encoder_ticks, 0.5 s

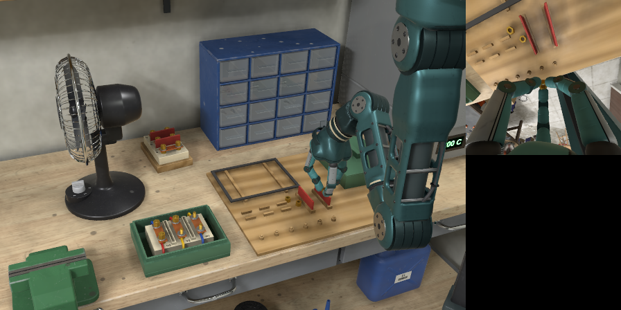R joints 47 -13 140 31 -99 139, 275 -130 116, -1 0 -100, -99 -11 1, 10, tips 0 -13 152, 11 6 152, -12 7 152. Torso joints 824. Base. Camera -112 836 833, 48 -70 -53, -82 -57 2
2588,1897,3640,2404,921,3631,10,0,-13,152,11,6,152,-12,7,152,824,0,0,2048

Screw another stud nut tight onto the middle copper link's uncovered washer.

2211,1987,3557,2385,938,3670,0,0,-8,149,4,2,148,-4,2,148,824,0,0,2048
